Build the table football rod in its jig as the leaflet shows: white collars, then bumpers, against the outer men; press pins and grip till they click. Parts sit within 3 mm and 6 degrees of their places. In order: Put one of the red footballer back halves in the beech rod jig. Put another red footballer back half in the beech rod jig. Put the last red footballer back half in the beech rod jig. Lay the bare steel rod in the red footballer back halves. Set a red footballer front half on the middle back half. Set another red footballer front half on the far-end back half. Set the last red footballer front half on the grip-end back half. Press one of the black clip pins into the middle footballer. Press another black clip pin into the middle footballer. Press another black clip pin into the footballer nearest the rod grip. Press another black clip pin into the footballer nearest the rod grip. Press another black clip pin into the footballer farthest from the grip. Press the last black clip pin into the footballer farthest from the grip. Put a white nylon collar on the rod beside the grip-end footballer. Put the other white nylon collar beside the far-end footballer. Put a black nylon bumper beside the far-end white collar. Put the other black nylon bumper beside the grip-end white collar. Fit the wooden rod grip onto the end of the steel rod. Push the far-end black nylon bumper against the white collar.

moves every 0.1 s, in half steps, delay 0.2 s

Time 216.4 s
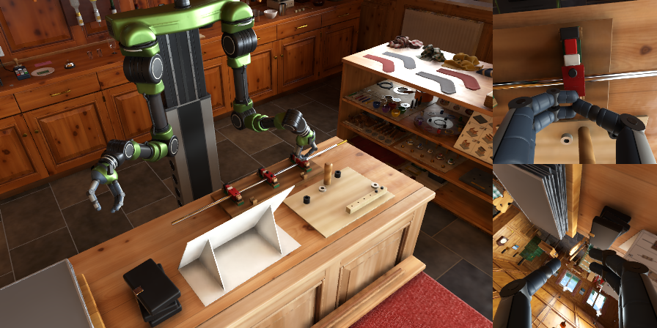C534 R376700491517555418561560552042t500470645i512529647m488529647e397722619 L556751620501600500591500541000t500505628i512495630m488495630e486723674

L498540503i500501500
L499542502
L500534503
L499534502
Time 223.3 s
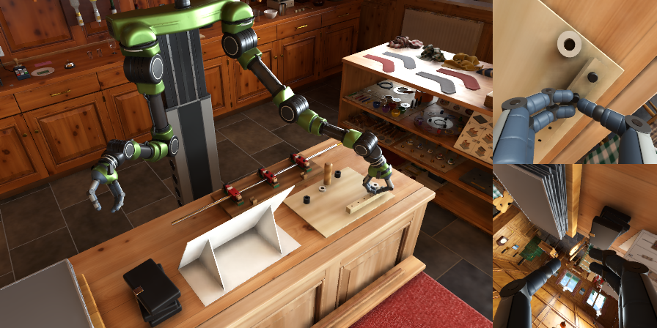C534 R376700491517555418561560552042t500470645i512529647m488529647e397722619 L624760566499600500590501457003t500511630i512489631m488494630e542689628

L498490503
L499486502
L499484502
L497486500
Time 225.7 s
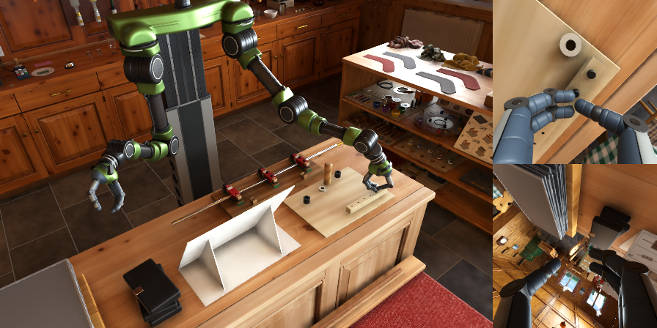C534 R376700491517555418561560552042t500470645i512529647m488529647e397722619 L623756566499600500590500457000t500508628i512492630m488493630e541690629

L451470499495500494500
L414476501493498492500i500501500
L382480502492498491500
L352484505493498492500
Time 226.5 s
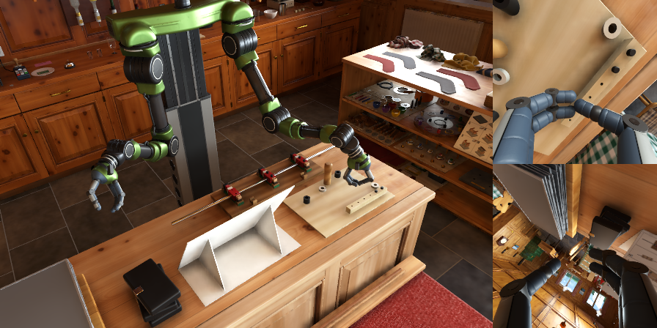C534 R376700491517555418561560552042t500470645i512529647m488529647e397722619 L600749566506600495591493458000t500508628i512493630m488494630e521708638

L324486509499502504500
L324486509501504506500
L324486509501504506500
L324488509502506507500
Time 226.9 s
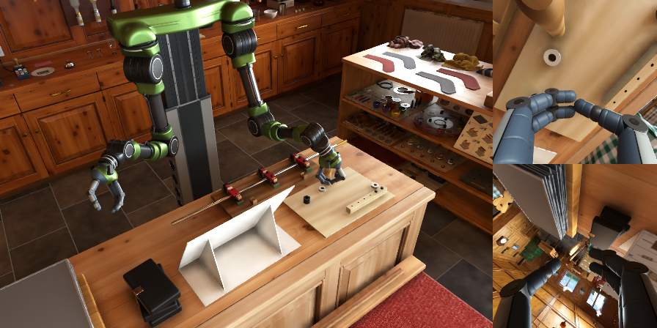C534 R376700491517555418561560552042t500470645i512529647m488529647e397722619 L572746567507600493591491459000t500508628i512493630m488494630e505717646

L323488511502506507500
L324490512504508505500
L326490510504508505500
L326490510505510506500
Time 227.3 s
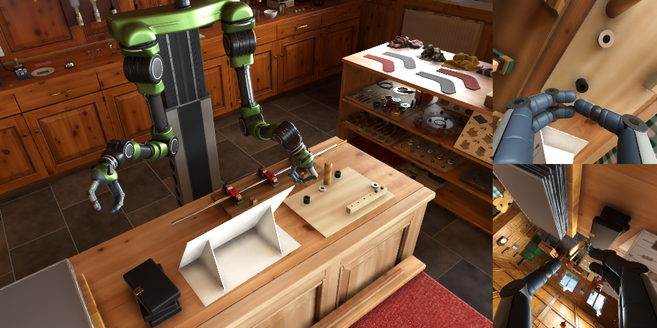C534 R376700491517555418561560552042t500470645i512529647m488529647e397722619 L544744568504600494590494456000t500508628i512493630m488494630e495720654

L324490512505512506500
L324492512506512505500
L324492512505514504500
L330492511505512504500
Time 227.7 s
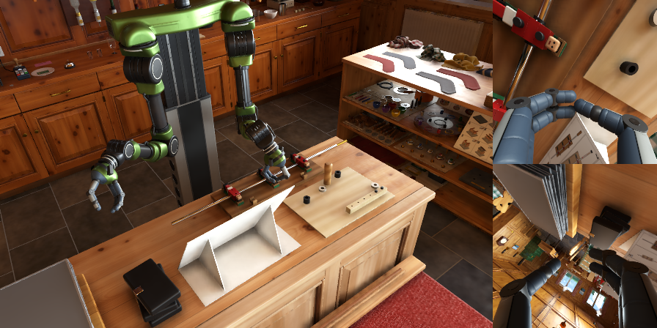C534 R376700491517555418561560552042t500470645i512529647m488529647e397722619 L516742570502600496587496452000t500508628i512493630m488494630e489721659

L342492512505512504500
L362494512503510502500
L384498509503508502500
L415502507503506502500
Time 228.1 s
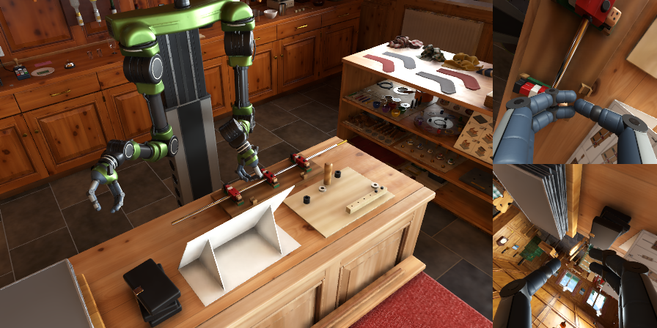C534 R376700491517555418561560552042t500470645i512529647m488529647e397722619 L489741571500600498584499446000t500508628i512493630m488494630e485722660

L446506505
L469508505502502501500
L482506504
hold
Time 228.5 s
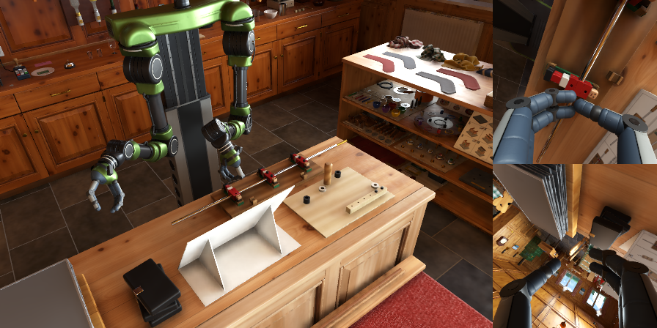C534 R376700491517555418561560552042t500470645i512529647m488529647e397722619 L473741572500600500582500442000t500508628i512493630m488494630e482721658

hold
L499500502
hold
hold
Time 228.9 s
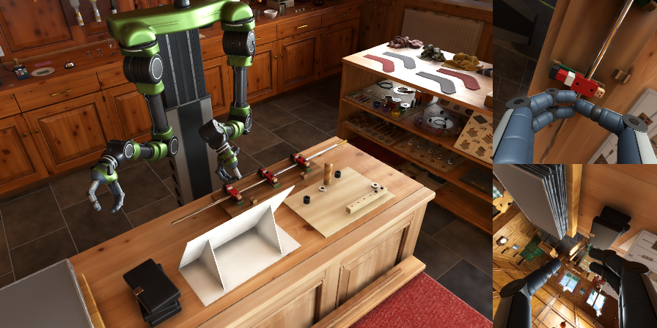C534 R376700491517555418561560552042t500470645i512529647m488529647e397722619 L471742573500600500582500442000t500508628i512493630m488494630e481721658

hold
hold
hold
hold
L502500504
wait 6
L509490504498500499500
L524480505496500495500
L552470506490498490500
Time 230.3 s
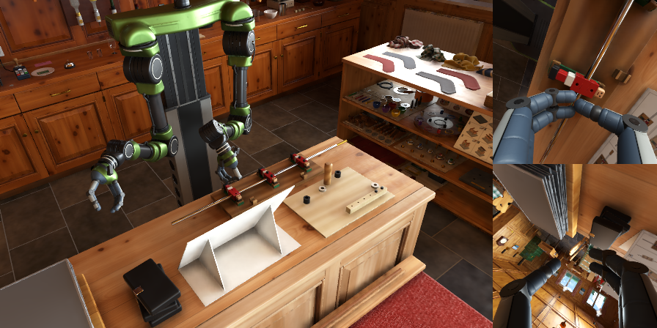C534 R376700491517555418561560552042t500470645i512529647m488529647e397722619 L471743573500600500582500442000t500508628i512493630m488494630e481721658

L583466509486496485500
L619462511483494475500
L648458512483492470500
L665456515484490461500
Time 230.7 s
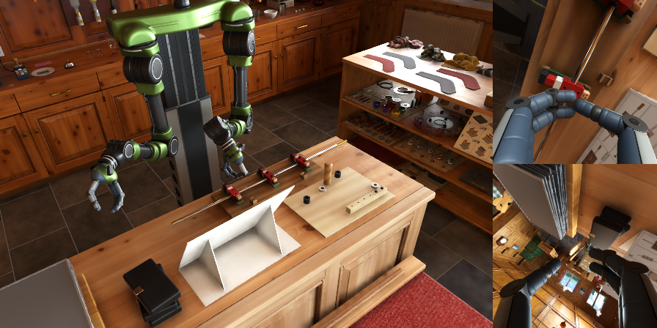C534 R376700491517555418561560552042t500470645i512529647m488529647e397722619 L480738573505600495582493443000t500508628i512493630m488494630e483722660

L673456516488488459500
L674456517493486455500
L673456516497484453500
L667458517502484454500
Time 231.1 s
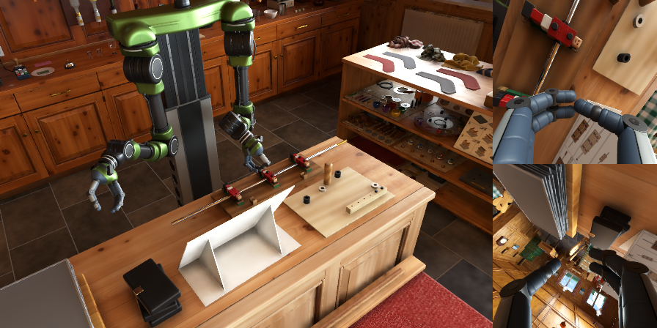C534 R376700491517555418561560552042t500470645i512529647m488529647e397722619 L506731575525596488582472449000t500508628i512493630m488494630e486722666

L656462514505486456500
L638468512507486460500
L616472511509488467500
L586480509508492476500
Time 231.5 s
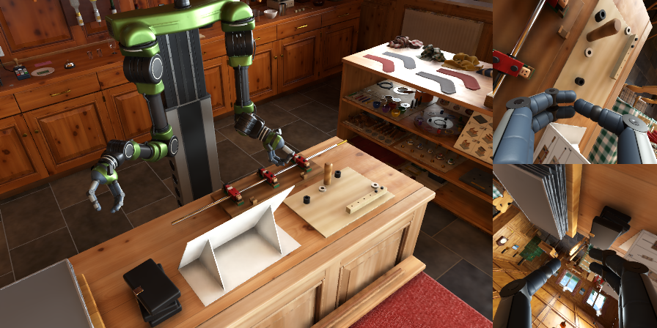C534 R376700491517555418561560552042t500470645i512529647m488529647e397722619 L533725577548587492577454455000t500508628i512493630m488494630e487722667

L558484506506494482500
L536490505
L519494504
L510496503501498496500
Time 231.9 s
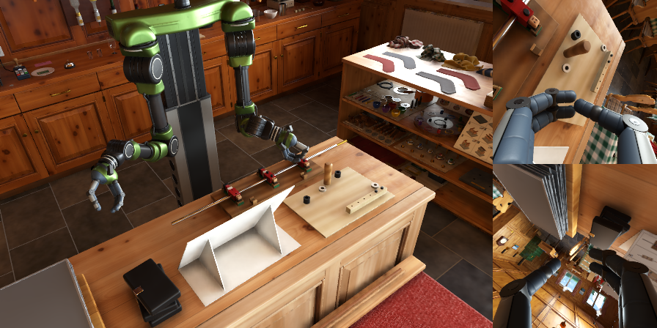C534 R376700491517555418561560552042t500470645i512529647m488529647e397722619 L547721578559581498572446457000t500508628i512493630m488494630e488722664

hold
hold
hold
hold
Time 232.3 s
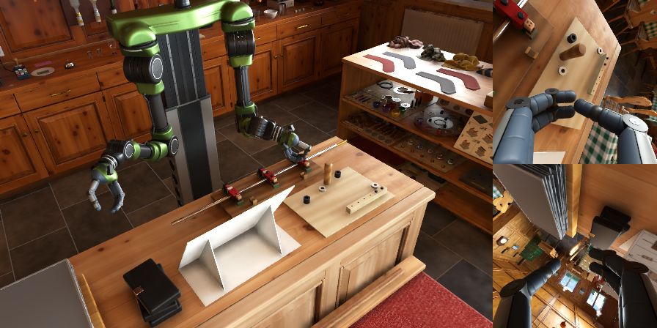C534 R376700491517555418561560552042t500470645i512529647m488529647e397722619 L549721578561579499571445457000t500508628i512493630m488494630e488722663

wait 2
L512504501500500503500t500501501i500499500m500499501
L527510497501500506500t500505501i500495500m500495501
L552520494503498510500t500510502i500491501m500490501
L576528489505498514500t500510501i500490501m500489501
L602540483503498520500m500492500
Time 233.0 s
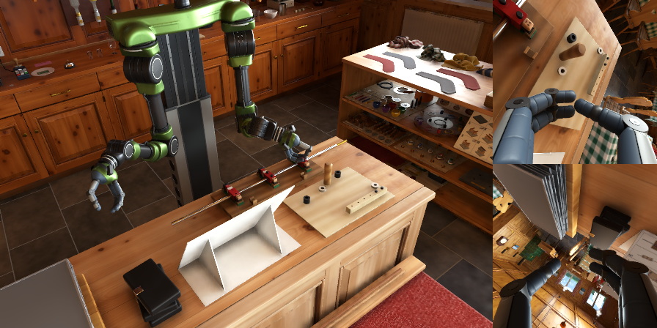C534 R376700491517555418561560552042t500470645i512529647m488529647e397722619 L551722578560580499572445457000t500509629i512492630m488493630e489722663

L624550480502498524500m500496500
L638556478501500528500
L645558478500500530500
L648560478499502529500
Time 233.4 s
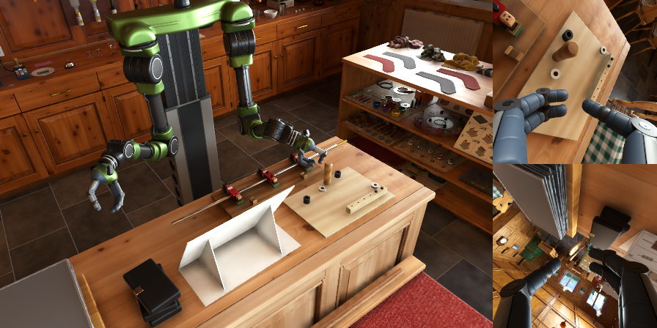C534 R376700491517555418561560552042t500470645i512529647m488529647e397722619 L565728575552585502577454457019t500518630i512482631m488482631e493721656

L648560478497502530500
L647562479495502531500
L646562481495502534500
L640560482494502535500
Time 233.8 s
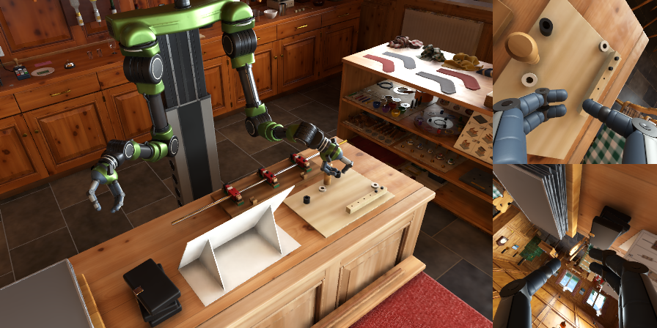C534 R376700491517555418561560552042t500470645i512529647m488529647e397722619 L588738571537593503584468456020t500519630i512482631m488482631e506716646

L630558482495502536500
L612552486495500536500
L592546491498498533500
L562536496498498526500
